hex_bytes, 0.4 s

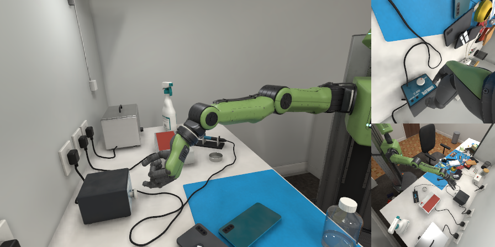R -124 309 482, -93 34 11, 12 58 -81, 26, tips 15 18 124, 15 76 125, 6 43 74, -10 40 66. Camera 411, -2 33 94, 100 6 0

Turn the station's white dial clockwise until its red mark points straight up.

9208E0886800800800BA8800800800800800800800800800800800800
